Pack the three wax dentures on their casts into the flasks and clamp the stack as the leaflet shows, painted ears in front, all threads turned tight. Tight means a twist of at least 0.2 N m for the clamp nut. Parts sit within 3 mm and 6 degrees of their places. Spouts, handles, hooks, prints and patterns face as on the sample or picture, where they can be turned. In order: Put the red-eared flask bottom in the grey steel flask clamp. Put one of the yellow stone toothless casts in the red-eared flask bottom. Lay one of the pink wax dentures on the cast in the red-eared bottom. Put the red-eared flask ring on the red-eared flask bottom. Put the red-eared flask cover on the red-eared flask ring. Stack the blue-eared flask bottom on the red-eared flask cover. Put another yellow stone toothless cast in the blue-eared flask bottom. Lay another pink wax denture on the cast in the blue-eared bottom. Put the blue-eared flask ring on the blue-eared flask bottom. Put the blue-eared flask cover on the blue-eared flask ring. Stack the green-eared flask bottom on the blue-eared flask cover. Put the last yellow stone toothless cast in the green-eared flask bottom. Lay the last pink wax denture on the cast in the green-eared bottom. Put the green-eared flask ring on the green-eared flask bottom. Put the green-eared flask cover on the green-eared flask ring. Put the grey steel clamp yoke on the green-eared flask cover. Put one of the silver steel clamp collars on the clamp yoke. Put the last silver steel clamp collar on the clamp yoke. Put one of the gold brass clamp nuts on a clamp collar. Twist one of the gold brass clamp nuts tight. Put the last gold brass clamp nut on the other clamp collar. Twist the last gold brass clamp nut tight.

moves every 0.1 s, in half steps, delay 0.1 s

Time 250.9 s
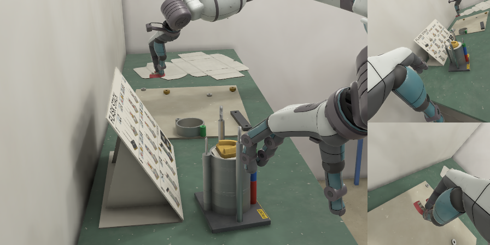C521 R477618694498600503458496591000t522546653i525569655m509556579e595543707 L541590420497597523568519429119t522514652i530370654m506370654e669547378

R530476393500488498500e493488495
R530476393498486498500e491488493
R528474393498486498500e487482489
R530476393500488498500e481482486
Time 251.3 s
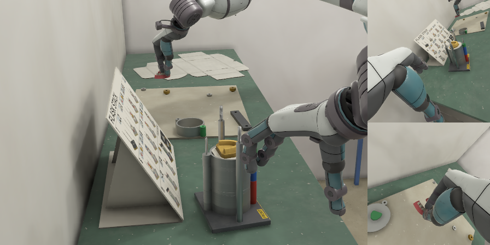C521 R482612671498600503450496586000t522545653i525569655m509556579e595541706 L541590420497597522568519429119t522514652i530370654m506370654e669547378

R528474393500488498500e476480482
R528478393498486498500e474478478
R528476393498486498500
R530474393500486498500
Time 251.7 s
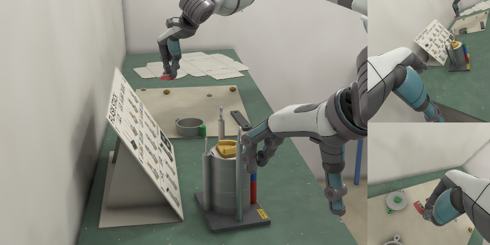C521 R488607649498600503442496581000t522545653i525569655m509556579e590536702 L541590420497597522568519429119t522514652i530370654m506370654e669547378

R530474395500488498500e465476471
R530478395498488498500e462472466
R528476395498488498500e460472462
R528476395500486498500i501491497e458474458
